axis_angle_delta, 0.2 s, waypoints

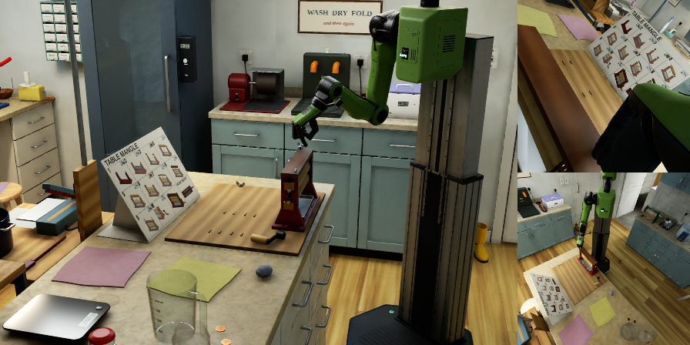R 395 -218 228, 0 1 -100, 96 -27 0, 0, tips 21 44 80, 19 41 122, 6 43 74, -10 40 66. Base. Camera 1688 1494 889, -51 -79 -34, -84 54 -1

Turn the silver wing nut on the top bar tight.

position: 1.8 -0.3 0.0; rotation: 0.01 0.00 -1.00 0.5; thumb: 0.0 0.0 0.1; index: 0.0 0.0 0.0; middle: 0.0 0.0 0.0; ring: 0.1 0.0 0.1
base: 0.0 0.0 0.0
